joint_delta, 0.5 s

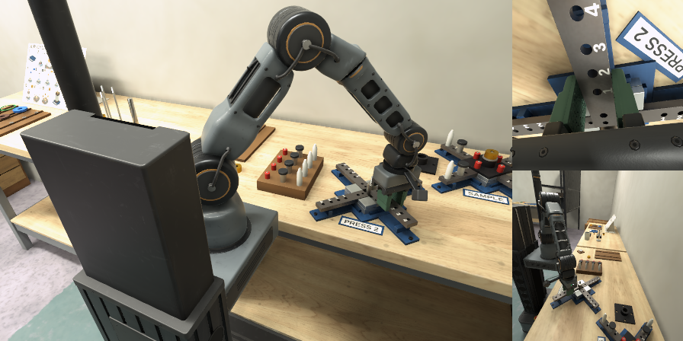R joints 54 30 108 1 42 80, 320 -352 918, 0 1 -100, -71 70 0, 30. Torso joints 515. Base. Camera -430 -374 1465, 74 40 -54, 45 -89 -5

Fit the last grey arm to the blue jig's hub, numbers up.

R497521501493479508491 B500500500
